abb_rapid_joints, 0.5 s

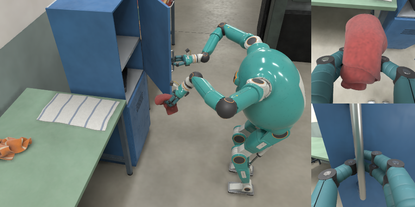R joints 85 74 -76 128 156 53 18, 601 -116 1009, 91 41 0, 41 -91 0, 0, tips 0 -6 143, 12 4 146, -12 0 145. L joints 120 93 -88 130 -113 66 -18, 536 266 1000, 64 1 -77, 1 -100 0, 20, tips 0 21 146, 12 -13 148, -12 -20 147. Torso joints 410. Base. Camera 248 1539 2128, 21 -72 -66, -97 -23 -5
T_ROB_R: MoveAbsJ [84.9,73.5,-76.2,127.7,155.6,53.0,17.7], vmax, fine, tool0;
T_ROB_R: g_MoveTo 0.0;
T_ROB_R: Set_thumb [0.0,-6.2,143.3];
T_ROB_R: Set_index [11.5,3.9,145.9];
T_ROB_R: Set_middle [-11.5,0.3,145.5];
T_ROB_L: MoveAbsJ [120.5,93.3,-88.4,130.3,-112.9,66.0,-17.5], vmax, fine, tool0;
T_ROB_L: g_MoveTo 20.0;
T_ROB_L: Set_thumb [0.0,20.8,145.8];
T_ROB_L: Set_index [11.5,-12.8,147.5];
T_ROB_L: Set_middle [-11.5,-19.9,146.7];
Set_torso [409.6];
Set_base [0.0,0.0,0.0];

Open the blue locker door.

T_ROB_R: MoveAbsJ [81.4,80.1,-75.3,131.8,151.3,50.0,21.1], vmax, fine, tool0;
T_ROB_R: Set_thumb [0.0,-6.7,143.5];
T_ROB_R: Set_index [11.5,3.0,145.9];
T_ROB_R: Set_middle [-11.5,5.4,146.5];
T_ROB_L: MoveAbsJ [120.5,93.3,-88.4,130.2,-112.9,66.0,-17.6], vmax, fine, tool0;
T_ROB_L: g_MoveTo 17.3;
T_ROB_L: Set_thumb [0.0,19.3,145.4];
T_ROB_L: Set_index [11.5,-10.6,146.9];
T_ROB_L: Set_middle [-11.5,-19.4,145.8];
Set_base [0.1,0.1,0.0];
